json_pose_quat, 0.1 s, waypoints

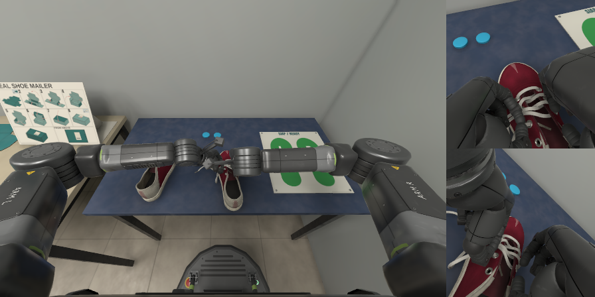R 428 -47 99, 1 -4 -100, 100 5 1, 6, tips 18 32 106, 18 62 108, 6 44 74, -10 41 66, -21 39 59. L 440 1 76, -22 -50 -84, -97 -1 26, 0, tips 18 -38 107, 20 -51 108, 6 -44 67, -10 -41 60, -22 -41 54. Base. Head 0 46. Camera 100 1 602, 66 0 -76, 0 -100 0
{"right": {"position": [0.428, -0.047, 0.099], "rotation": [0.016, 0.688, 0.726, -0.011], "gripper": 0.006, "thumb": [0.018, 0.032, 0.106], "index": [0.018, 0.062, 0.108], "middle": [0.006, 0.044, 0.074], "ring": [-0.010, 0.041, 0.066], "little": [-0.021, 0.039, 0.059]}, "left": {"position": [0.440, 0.001, 0.076], "rotation": [0.268, 0.703, -0.652, 0.093], "gripper": 0.000, "thumb": [0.018, -0.038, 0.107], "index": [0.020, -0.051, 0.108], "middle": [0.006, -0.044, 0.067], "ring": [-0.010, -0.041, 0.060], "little": [-0.022, -0.041, 0.054]}, "base": [0.000, 0.000, 0.000], "head": [-0.001, 0.800]}

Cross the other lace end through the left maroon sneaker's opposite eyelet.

{"right": {"position": [0.429, -0.033, 0.073], "rotation": [0.016, 0.688, 0.725, -0.012], "thumb": [0.018, 0.032, 0.107], "middle": [0.007, 0.044, 0.073], "ring": [-0.010, 0.041, 0.065], "little": [-0.022, 0.039, 0.059]}, "left": {"rotation": [0.267, 0.703, -0.652, 0.095], "thumb": [0.018, -0.041, 0.106], "index": [0.020, -0.048, 0.106], "little": [-0.021, -0.041, 0.054]}, "head": [-0.003, 0.793]}
